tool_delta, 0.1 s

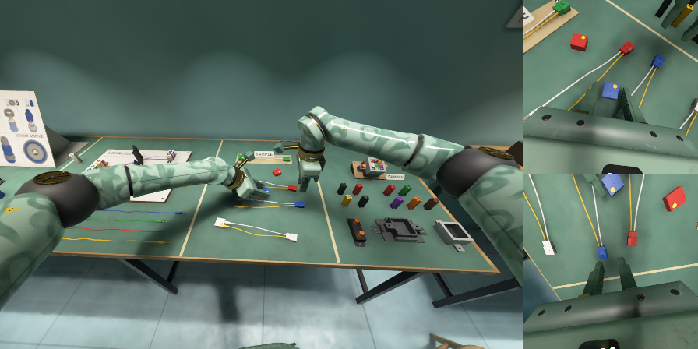R 132 422 382, 0 100 -1, 2 1 100, 26. L 4 484 413, 66 70 26, 37 -1 -93, 39. Base. Camera 507, 0 70 71, 100 0 0

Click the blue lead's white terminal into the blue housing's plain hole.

R500500500 L497501505501500500500 B500500500
